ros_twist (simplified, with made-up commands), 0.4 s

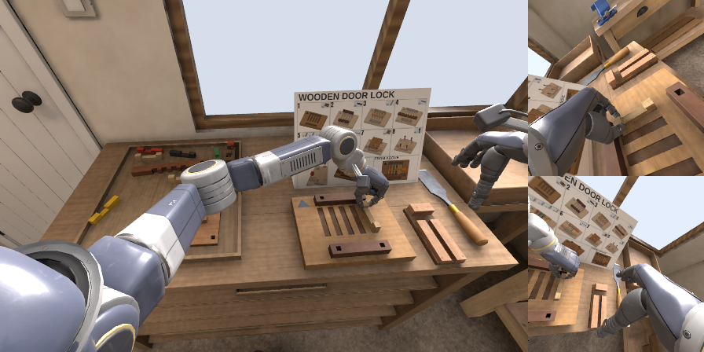R 530 -241 249, 0 0 -100, 100 0 0, 96, tips 15 -12 123, 21 106 124, 4 106 125, -13 107 122, -28 104 102. L 588 -111 52, -6 -6 -100, -43 90 -3, 3, tips 16 -35 124, 16 -61 125, 6 -45 63, -10 -43 56, -22 -41 51. Base. Head 20 45. Camera 111 26 571, 66 24 -71, 34 -94 0

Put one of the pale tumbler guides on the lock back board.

right_twist: {linear: {x: 0.000, y: 0.000, z: 0.000}, angular: {x: 0.00, y: 0.00, z: 0.00}}
right_gripper: {position: 0.096}
right_thumb: {thumb_x: 0.000, thumb_y: 0.000, thumb_z: 0.000}
right_index: {index_x: 0.000, index_y: 0.000, index_z: 0.000}
right_middle: {middle_x: 0.000, middle_y: 0.000, middle_z: 0.000}
right_ring: {ring_x: 0.000, ring_y: 0.000, ring_z: 0.000}
right_little: {little_x: 0.000, little_y: 0.000, little_z: 0.000}
left_twist: {linear: {x: 0.000, y: -0.001, z: -0.002}, angular: {x: 0.00, y: 0.00, z: 0.00}}
left_gripper: {position: 0.009}
left_thumb: {thumb_x: -0.002, thumb_y: 0.025, thumb_z: 0.005}
left_index: {index_x: -0.003, index_y: -0.027, index_z: 0.006}
left_middle: {middle_x: 0.000, middle_y: 0.000, middle_z: 0.000}
left_ring: {ring_x: 0.000, ring_y: 0.000, ring_z: 0.000}
left_little: {little_x: 0.000, little_y: 0.000, little_z: 0.000}
cmd_vel: {linear: {x: 0.000, y: 0.000}, angular: {z: 0.000}}
head: {pan: 0.00, tilt: 0.00}
